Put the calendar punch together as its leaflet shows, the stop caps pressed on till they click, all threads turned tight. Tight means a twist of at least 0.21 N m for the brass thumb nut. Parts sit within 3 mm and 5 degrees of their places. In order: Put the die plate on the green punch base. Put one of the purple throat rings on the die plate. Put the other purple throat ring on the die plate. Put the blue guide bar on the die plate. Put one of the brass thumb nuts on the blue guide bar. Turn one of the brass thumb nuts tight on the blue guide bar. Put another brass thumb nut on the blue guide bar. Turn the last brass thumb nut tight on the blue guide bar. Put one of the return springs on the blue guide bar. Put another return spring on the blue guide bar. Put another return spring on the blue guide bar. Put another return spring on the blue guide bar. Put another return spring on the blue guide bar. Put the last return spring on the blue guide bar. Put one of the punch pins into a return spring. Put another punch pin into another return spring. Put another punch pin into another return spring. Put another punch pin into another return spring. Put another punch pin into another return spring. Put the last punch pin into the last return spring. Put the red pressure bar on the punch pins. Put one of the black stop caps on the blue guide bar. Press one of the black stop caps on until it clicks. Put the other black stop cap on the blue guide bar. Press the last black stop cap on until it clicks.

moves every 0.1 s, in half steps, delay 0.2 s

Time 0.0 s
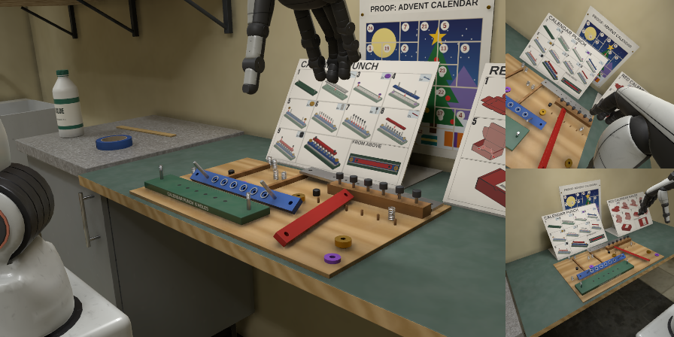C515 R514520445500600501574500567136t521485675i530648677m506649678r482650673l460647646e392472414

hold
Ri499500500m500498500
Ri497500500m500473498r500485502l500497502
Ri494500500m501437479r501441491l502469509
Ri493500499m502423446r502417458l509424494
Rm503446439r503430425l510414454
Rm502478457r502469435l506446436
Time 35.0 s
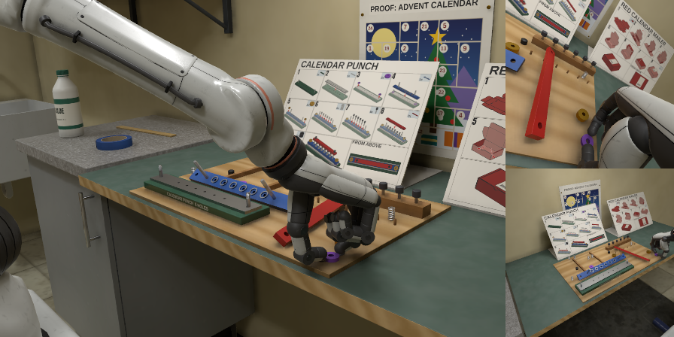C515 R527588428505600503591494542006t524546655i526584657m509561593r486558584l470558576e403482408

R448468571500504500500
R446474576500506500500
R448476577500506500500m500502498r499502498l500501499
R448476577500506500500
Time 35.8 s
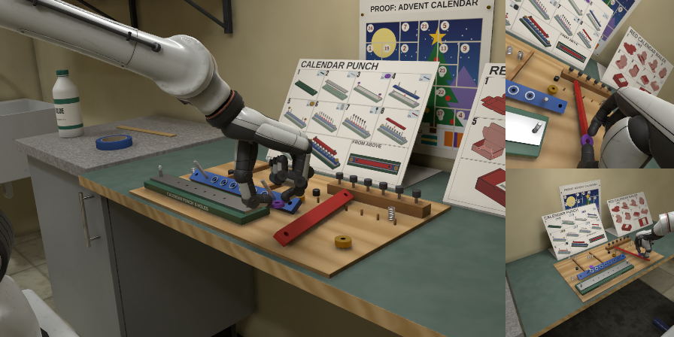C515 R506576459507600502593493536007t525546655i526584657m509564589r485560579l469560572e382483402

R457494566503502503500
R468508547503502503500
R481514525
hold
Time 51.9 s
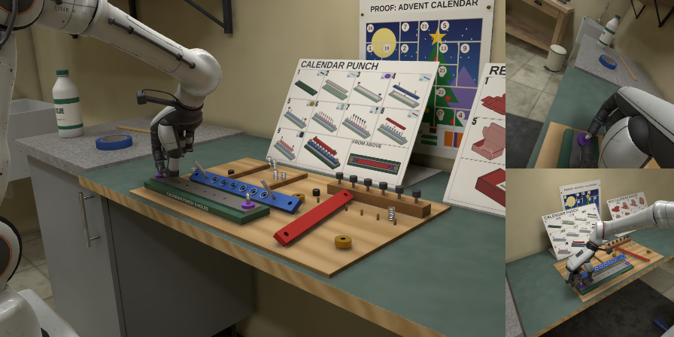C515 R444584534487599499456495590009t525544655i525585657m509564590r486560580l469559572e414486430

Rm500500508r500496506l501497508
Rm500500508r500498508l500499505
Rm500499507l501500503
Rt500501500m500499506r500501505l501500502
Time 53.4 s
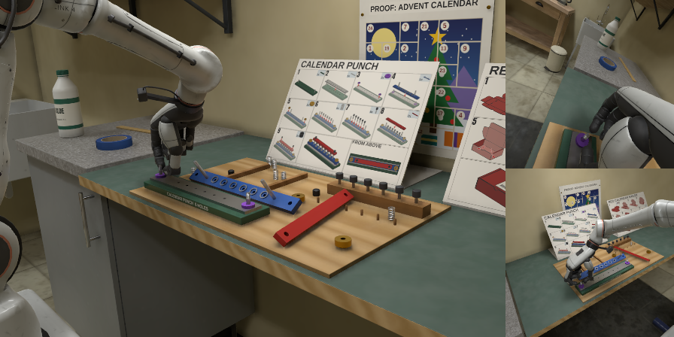C515 R445580533488599499454495588012t524543654i525591656m509562605r486557594l470555584e414486429

R574460470508474491500t500499500i500499500m500501500r501500500l500500501
R565478473506478492500t501504499i501495499m500500499r500500498l500500499
R546502480504486494500t500497502i500503502m500500503r500500502l500500502
R523514488501492497500i500501501l500500501
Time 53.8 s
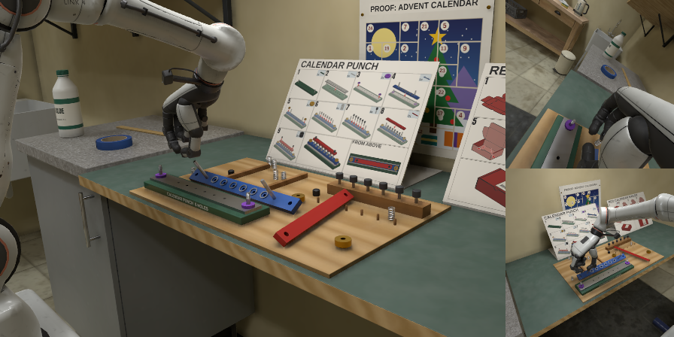C515 R460570528494600505439493579008t524545653i525588655m509562604r486557593l470556584e419487430

R509508495
hold
hold
hold
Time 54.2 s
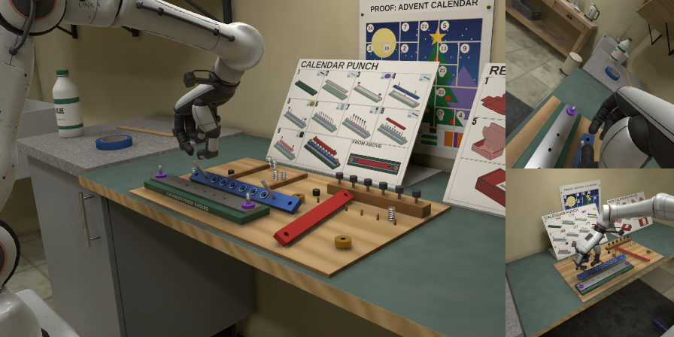C515 R465572527495600506434493575010t525544655i525589656m509562606r486557594l469556585e421488432

hold
hold
R499498496
hold
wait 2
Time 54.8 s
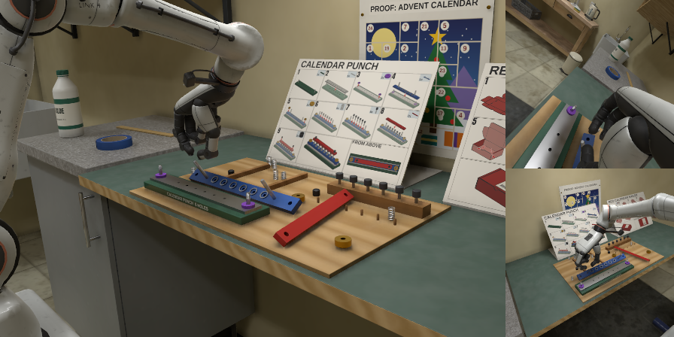C515 R465572526495600505434493575010t525544655i525589656m509562606r486557594l469556585e421488431

R499512498
R499528498
R499534498
R499530498
R499518498
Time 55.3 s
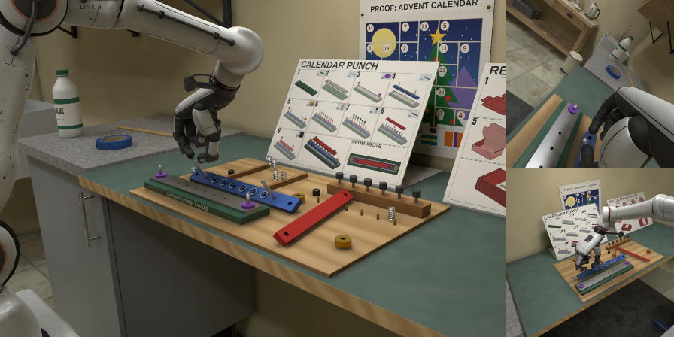C515 R465576526495600505435493575010t525544655i525589656m509562606r486557594l469556585e422489432

hold
hold
Rt500503500i500498500
Rt500506500i500496501
Ri500496500
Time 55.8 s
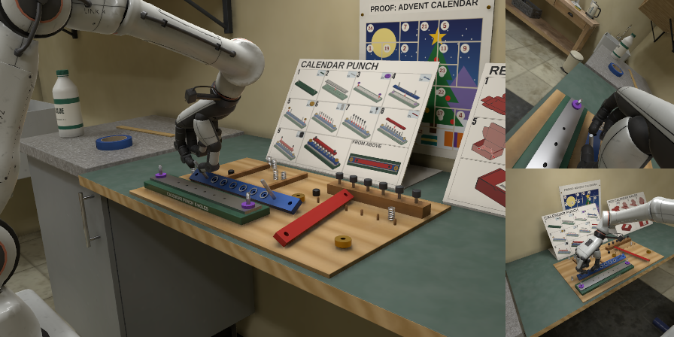C515 R465580526495600505434493575010t525544655i525589656m509562606r486557594l469556585e422489433

Ri500495500
Rt500502500i501495500
Rt500502500i501495500
Rt500503500i501495500
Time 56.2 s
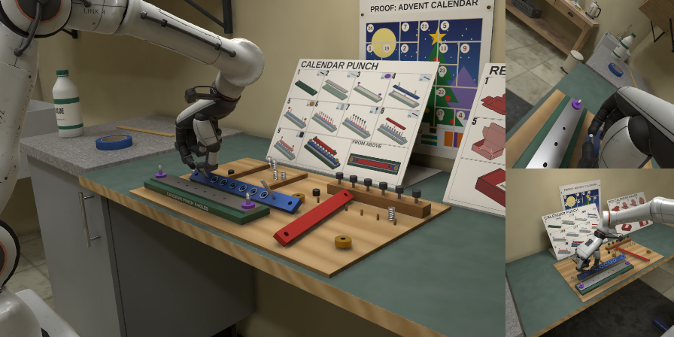C515 R465580526495600505435493575002t525550655i525584657m509562606r486557594l469556585e422489433

Rt500503500i500495500
Rt500504500i500495500
Rt500499500i500499500
Rt500503497i500496497m500500498r500500498l501500499
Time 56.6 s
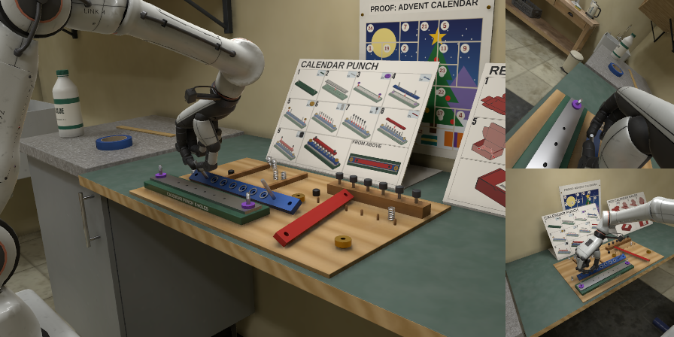C515 R465580526495600505435493575000t525552655i526579657m509562606r486557594l469556585e422489433

Rt501507496i502492495m500499495r500500496l501501496
Rt501511495i502490494r500500496
Rm500500495r500500496l501501496
Ri501491495m500500495r500500496l501501497
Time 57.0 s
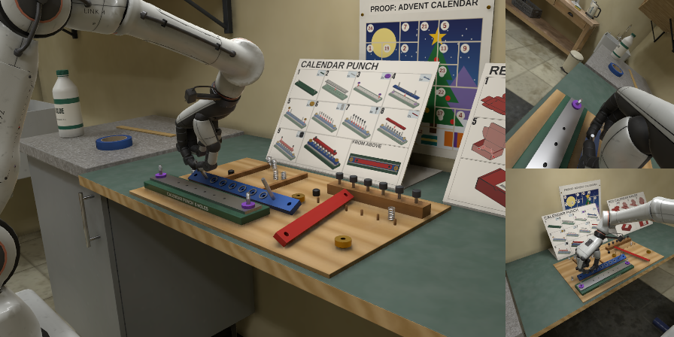C515 R465580526495600505435493575000t525553654i527577656m509561602r486557591l470556582e422489433

Rt501508496i501492496r500500496l501501497
Rt501505498i501495498m500500496r500501496l500501497
Rt500504498i501496498m500500496r500501496l500500497
R502492499503500501500t500505498m500500496r499501496l500501497
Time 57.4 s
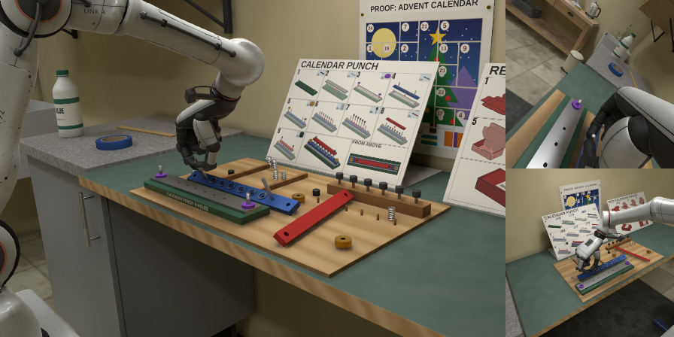C515 R465580526495600505435493575000t525554654i526576656m509561597r486557587l470557578e422489433

R506486500506500504500i501495498m500500496r499501496l500501497
R511478502506500506500m500501497l500501497
R516474503506500506500r500502498l500501498
R516472505507500508500m500502498
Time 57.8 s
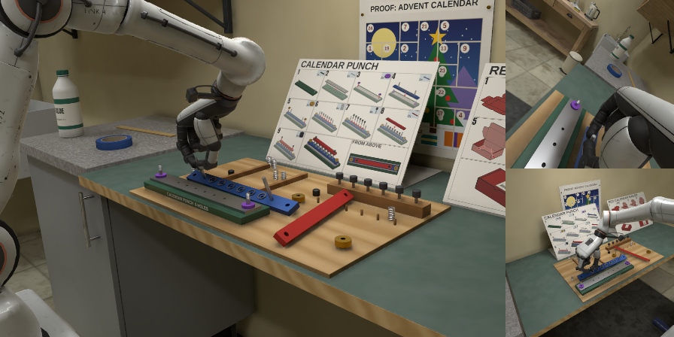C515 R465579527494600507435491575000t525554654i527577656m509561592r486558582l469559574e423489433

R516474505509500508500t500504499i500496498r500502499
R519482506506502504500t501506498i501494497m500502499r499502499
R517490507503502503500t501507497i501493496
Rt502509496i502491495
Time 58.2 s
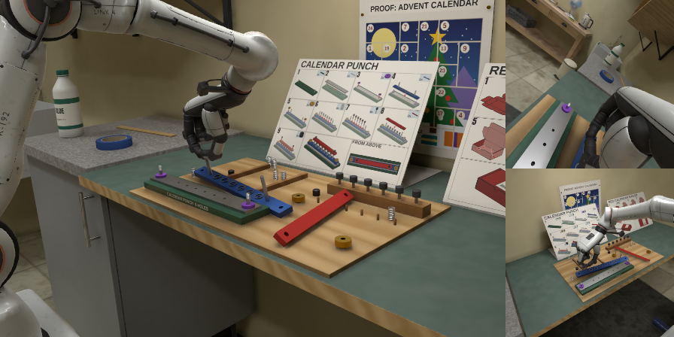C515 R469573529489599513435483574000t525557653i527574655m509563589r486560580l469560573e426490433

Rt502510496i502490495
R499498498t502511495i502489494
R499492498500504500500t501507496i501493495m500499502r500499501l501499501
R499486498500512500500t501497499i500504498m500497505r501496504l500500504
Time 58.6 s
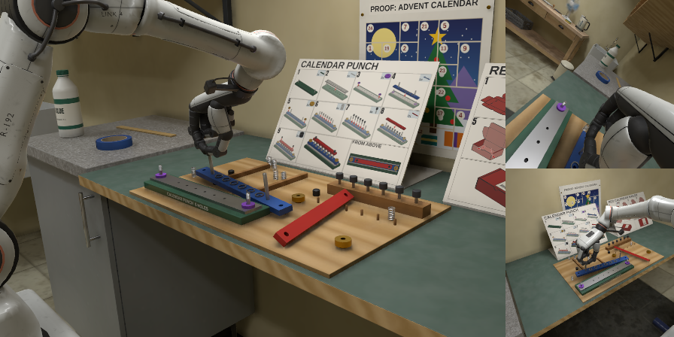C515 R471572530487598514436481575000t525557653i527574655m509564589r485561580l469560572e428491434

R499484496500522500500t500488501i498514501m500496511r501497511l501497509
R497488497500530500500t500485502i498516502m500499509r501498511l500498506
R497494497502534499500i498512502r500500508l500499504
R497496497501536497500m500500503l500500502
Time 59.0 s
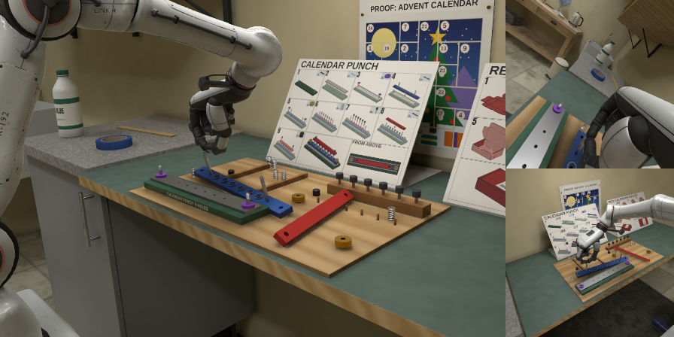C515 R471570530488598515443481580000t525554653i526579654m509561595r486557585l469558577e425490432

R499496496501538497500t500499500m499500503r499500502l501500502
R497494497501536497500m499500503l501500502
R497494497501536497500m500500503l501499502
R497494499499536498500t500501500m500501503
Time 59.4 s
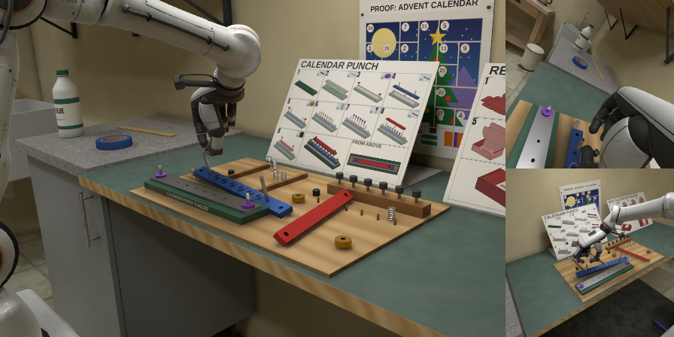C515 R471569530493598517467481593012t525542654i525591657m509561602r486557593l469557582e416485425

R499496498500536500500
R497496499502536499500l500499501
R497496499501536497500
R497494499501536497500
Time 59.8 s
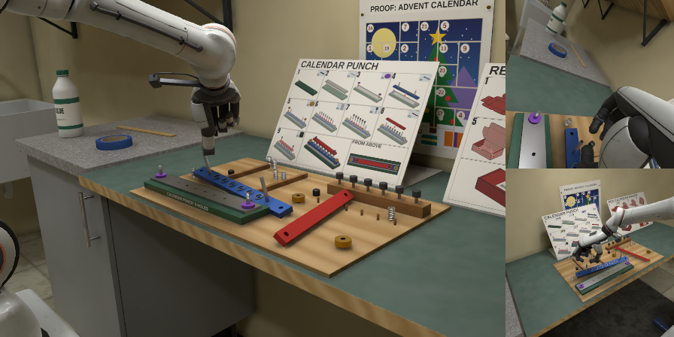C515 R471569530497598518494482598012t525543654i524591657m509561605r486557594l470556584e408483418

R497494499499536498500
R499496498499536498500
R499496498499534498500
R497498499499532498500
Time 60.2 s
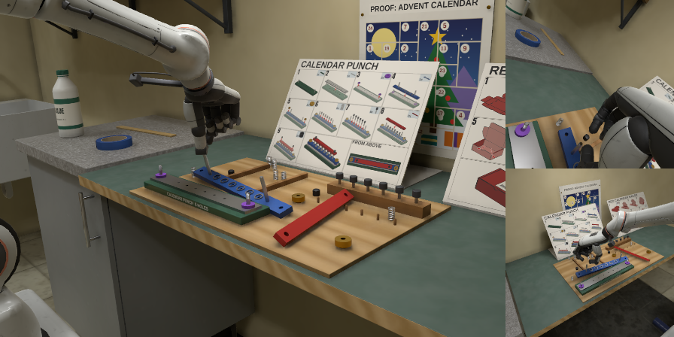C515 R471568530503598518525482595012t525544654i524591657m509562605r486557594l469555584e399482411

R498496501499528498500
R498496501499526498500
R500496500499526498500
R500498500499526498500
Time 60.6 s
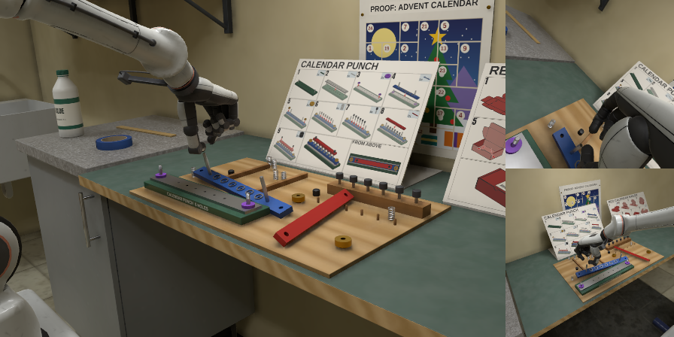C515 R471568530507598517546482587012t525544654i524591657m509562605r486557594l469555584e397482408

R501498502499524498500
R501498502499524498500
R500498500499528498500
R502498499500534500500
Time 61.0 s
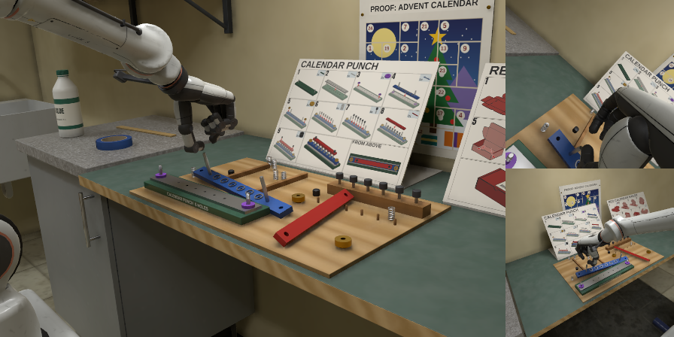C515 R472567530511598515562482576012t525544654i524591657m509562605r486557594l469555584e396482408

R503500501500534500500
R503504503499528498500
R503504501499520498500
hold
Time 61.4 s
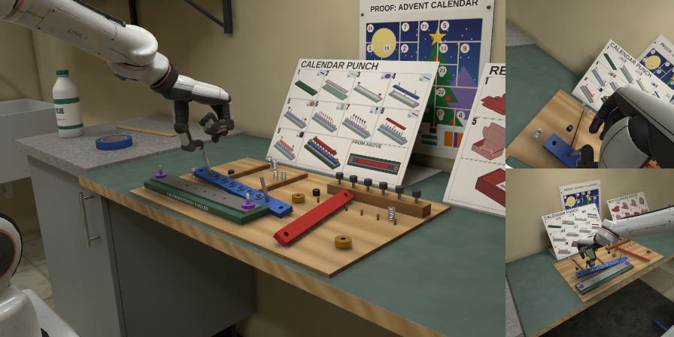C515 R472568531514598512578481560012t525544654i524591657m509562605r486557594l469555584e398482410

R501500497
hold
hold
hold
R496506493504500494500
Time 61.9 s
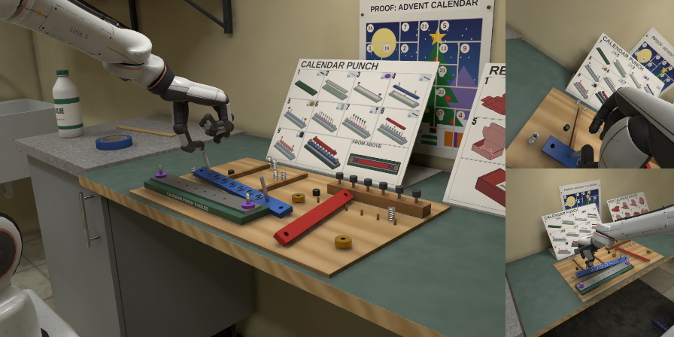C515 R472568531515598511581481555012t525544654i524591657m509562605r486557594l469555584e398482411

R490516489508498487500
R490520489510498486500
R493520492509498489500
R496522495
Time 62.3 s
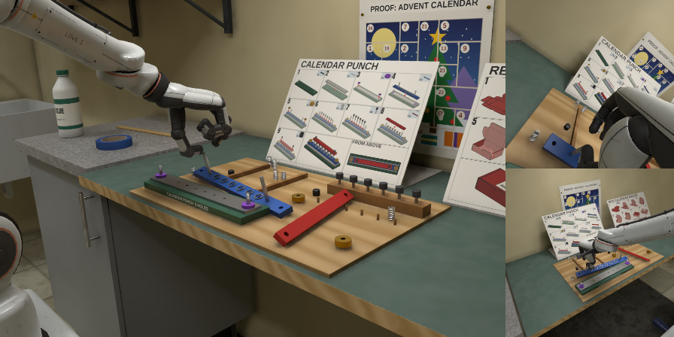C515 R471571530523596516579472554011t525544654i524591657m509562605r486557594l469555584e397482408

R497522499
R500520500
R501518497
R501512496
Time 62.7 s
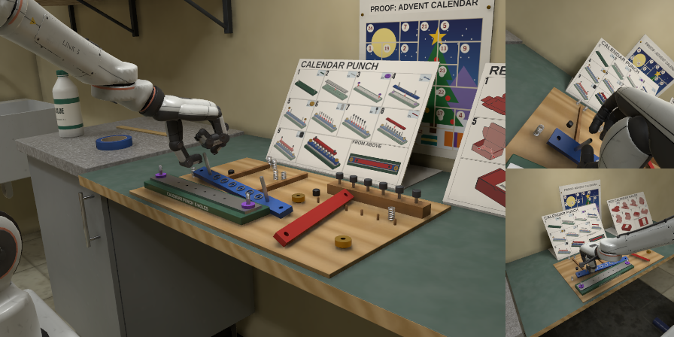C515 R471576530525595518578469554011t525544654i524591657m509562605r486557594l469555584e397482409

hold
hold
hold
Rt500504500i501496500
hold
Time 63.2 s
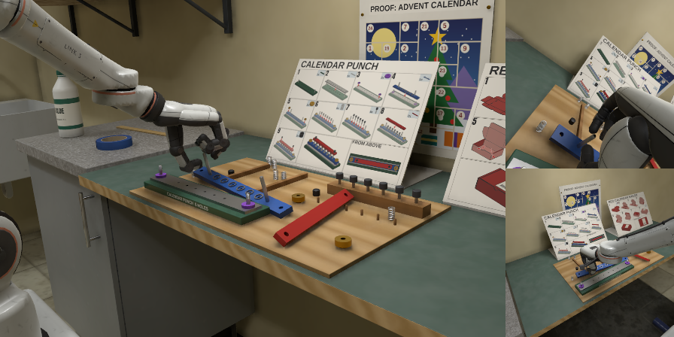C515 R471577529525595518578470554011t525544654i524591657m509562605r486557594l469555584e397482409

Ri501496500
Rt500502500i500496500
Rt500502500i500496500
Rt500502500i500496500
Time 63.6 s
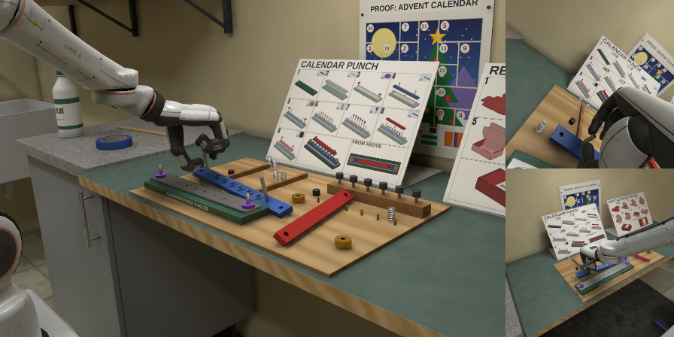C515 R471577529525595518578470554006t525547654i526587657m509562605r486557594l469555584e397482409

Rt500503500i501495500
Rt500503500
Rt499503500i500495500
Rt500503500i500495500
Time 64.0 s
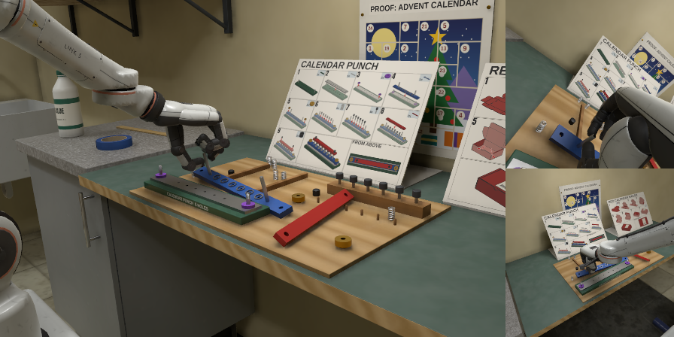C515 R471577529525595518578470554000t525551655i526581657m509562605r486557594l469555584e397482409

Rt500504500i500495500
Rt501502499i501497498
Rt501509495i502491494m500500496r500500497l501501497
Rt502515491i503484489r500500496l501501496
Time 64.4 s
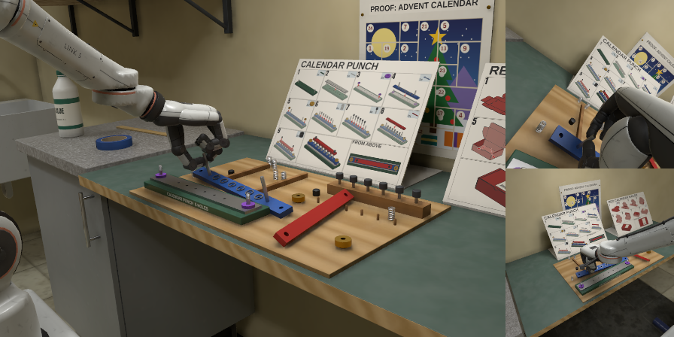C515 R471577529525595518578470554000t524553655i526578658m509562605r486557594l469555584e397482409

R500498500t502517491i503483489m500500495r500500496
Rt502518491i502482489m500500495r500500496l501501496
Rr500500496
Ri502482490m500500496r500501496l501501497
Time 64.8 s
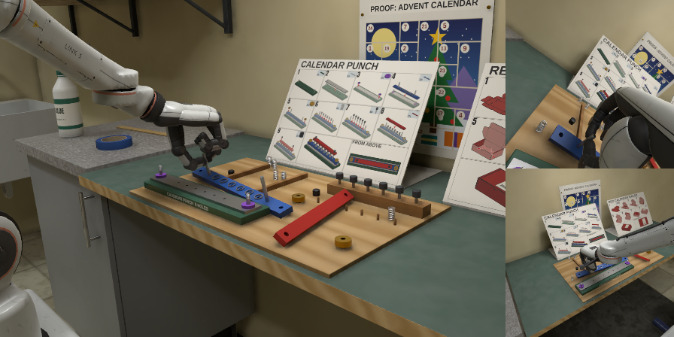C515 R471578529525595518578470554000t525554654i528577656m509562600r486557590l470556580e397482409

Rt503517492i501484491m500500496r500501496l500501497
Rt502513494i501488493m500500496r500501496l500501497
Rt502509495i502491495m500500496r500501496l500501497
R501496497t502510495m500500496r500501496l500501497
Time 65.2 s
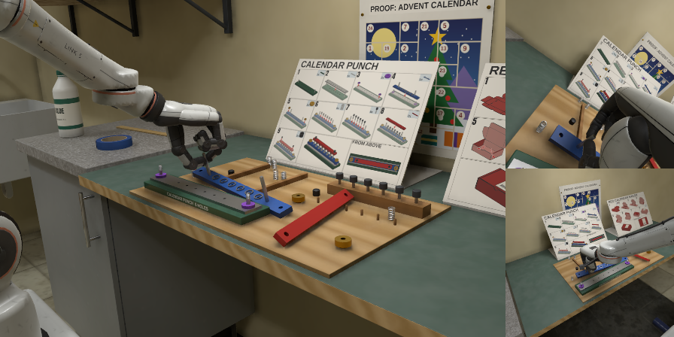C515 R471577530525595518578470554000t524554654i526576656m509562594r486558584l470558575e397482410

Ri501490494m500501496
R501498497t502511495r499502498
R501498497t502512494i502489494m500502499
Rr499502499
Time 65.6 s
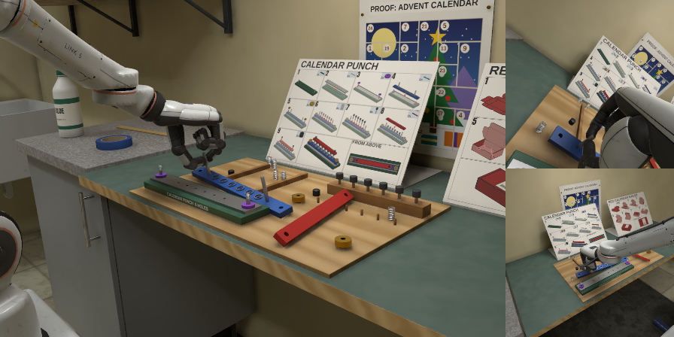C515 R471577530525595518578470554000t525553654i526576657m509563589r486559580l469559572e397482409

Rt502513494i502488493r500502499
R502494499501500502500
R504492499500500506500t502514493
R508486499498500513500i503487493
R512482498498500518500t503515492i503486492
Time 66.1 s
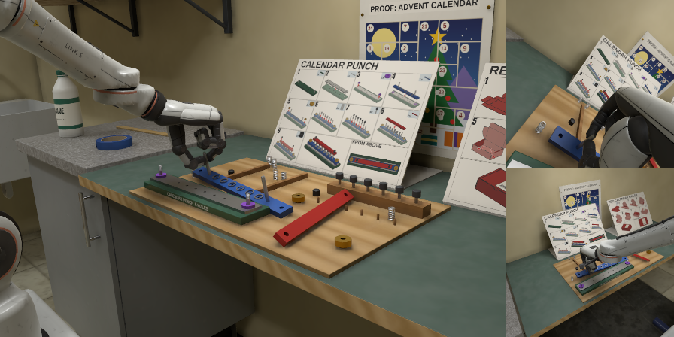C515 R471577530523596518579471554000t524553654i526576657m509564589r486561579l469559572e397482409

R515478499496498518500t503517491i503484490
R513478500496498518500t503519490i502482489
R513480502497500516500t503520489i502481488
R516482505500504513500t503521489
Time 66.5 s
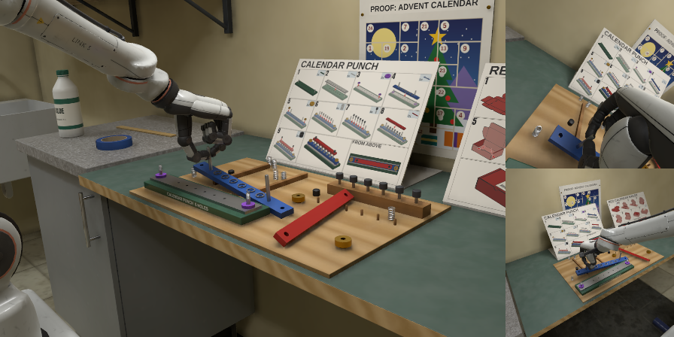C515 R473574530511598515581483556000t525554654i528576657m509564589r486561579l469559572e398482411

R519486512501508508500i504481488
R519488519503510503500
R516494528502512499500
R509494533502512499500
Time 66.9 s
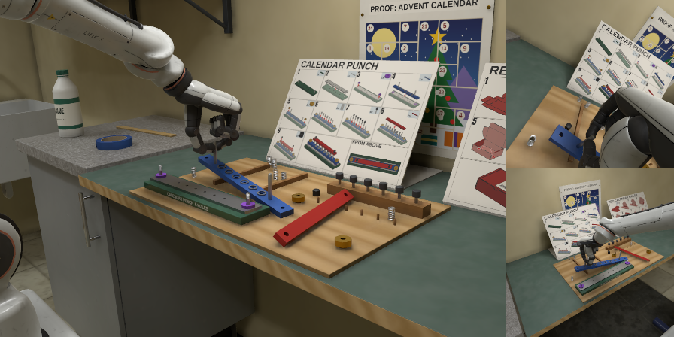C515 R477571533503599515585490551000t524554654i526576656m509564589r486561579l469559572e401482416

R504496535502510499500
R498496532499506498500
R493500530497504497500
R491506524497502497500
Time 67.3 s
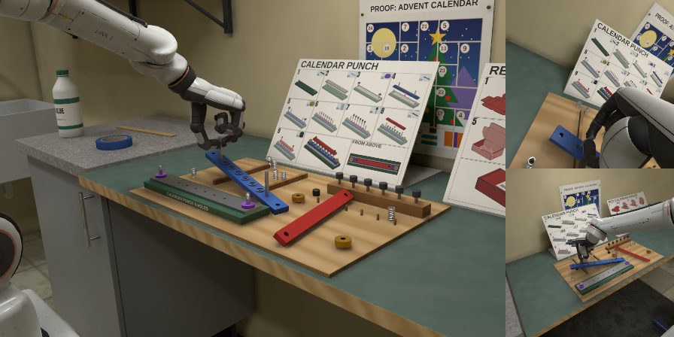C515 R478571540504599514589490545000t524554654i526576656m509564589r486561579l469559572e404483423

R491516516492500494500
R493520511487500492500
R494520508487500492500
R496516506489500493500
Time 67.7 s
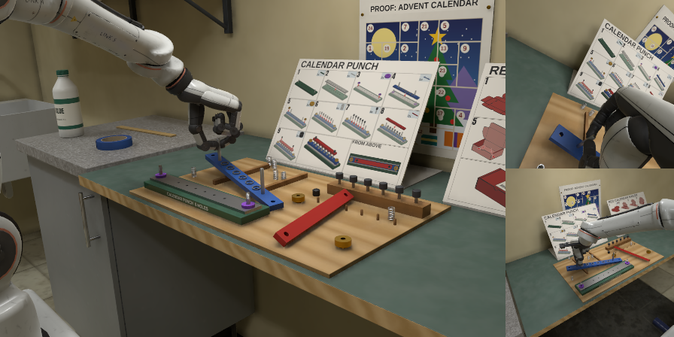C515 R477574544508599508589490545000t524554654i526576656m509564589r486561579l469559572e406485429

R496508501494500496500
R499504498
hold
hold
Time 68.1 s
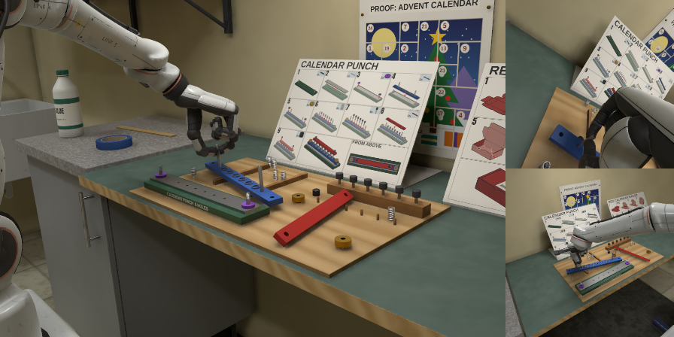C515 R476577545511599502589489545000t524554654i526576656m509564589r486561579l469559572e406485432

hold
R499500496t502511495i502490495
Rt501500500i500499500
Rt500499500i500501500
Rt500498500
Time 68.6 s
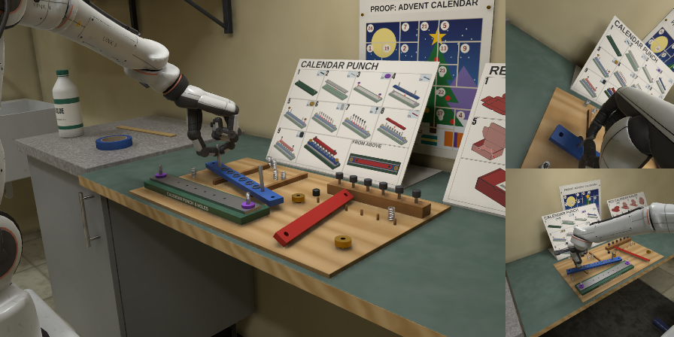C515 R476577545511599502588489545000t524554654i526576657m509564589r486561579l469559572e406485432

Rt500498499i500501499
Rt500498499i500502499
Rt500491501i498511499m500497504r500498505l501498504
Rt500491501i498512500m500499505l500498504
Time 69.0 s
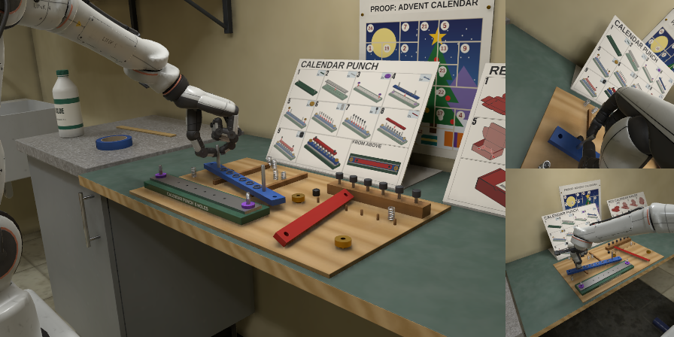C515 R476577545511599502589489545000t524551654i526579657m509564589r486561579l469559572e406485432

Rt501494500i499508500m500497511r500497509l501496505
Rt501499500m500499510r500499506l501498506
Rm500500509r500500505l501499505
Rr500500503l500501504
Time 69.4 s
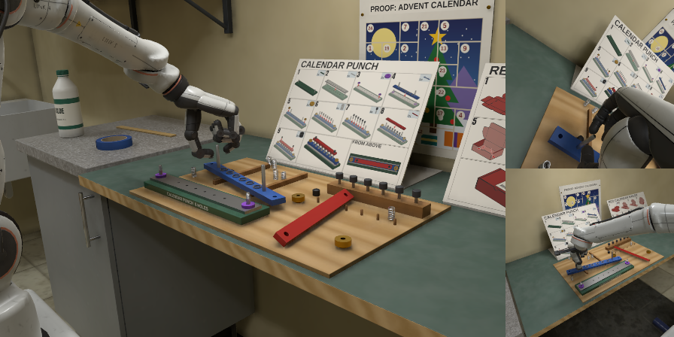C515 R476577545511599502588489545011t524543654i525590656m509561598r486558587l469555578e406485432

Rt500501500m500501503r500500503l500500503
hold
Rr500499502l501500502
Rr500499502
hold
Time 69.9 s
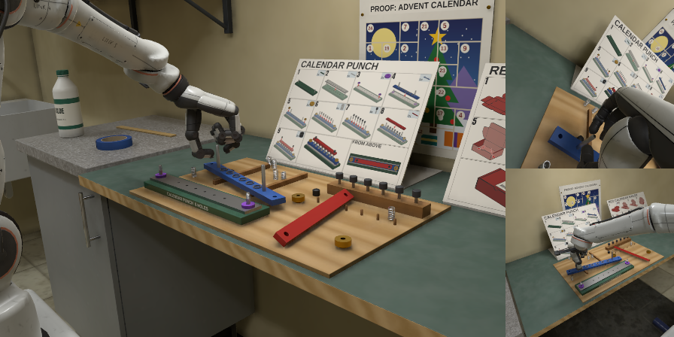C515 R476577545511599502588489545011t525544655i525590656m509562605r486558593l470555584e406485432

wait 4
R507492483499500503500t499494500i499506500
R517486464t499490501i499509500
R531492443499498504500i499508500
R540504427501496508500t499495500
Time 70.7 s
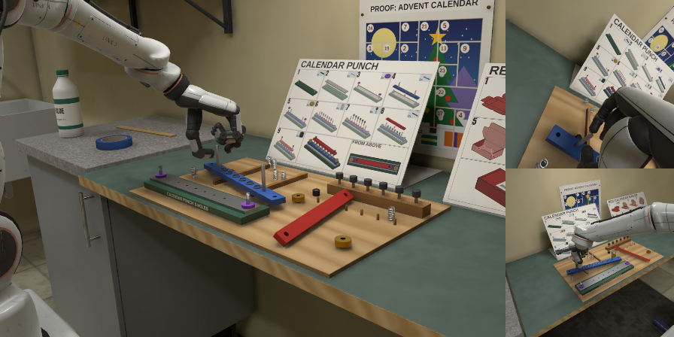C515 R477576543510599502589490545015t524541655i524593656m509562605r486557594l470555585e406485432

R544514419501496510500
R541516422501498508500
R530520441499500504500
R519522464499500503500
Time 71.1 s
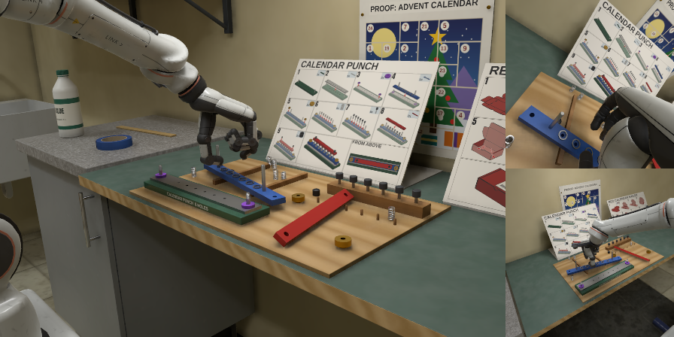C515 R486578528504600502588495548025t523534655i524599656m509562605r486557594l470555585e406483423

R509514484
R502504495
hold
hold
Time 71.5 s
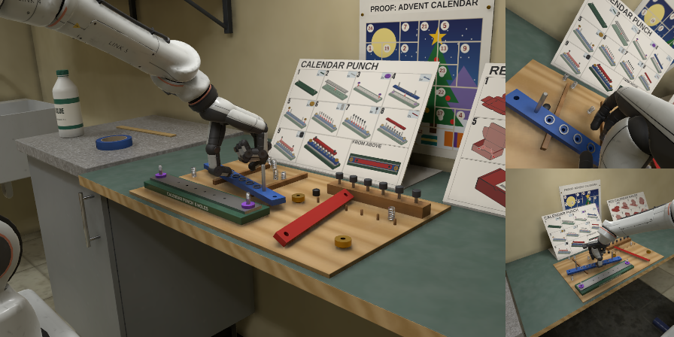C515 R490582521502600502588497548025t523534655i524599656m509562605r486557594l470555585e405483420

R499512498
R499524498
R497530499
R497526499
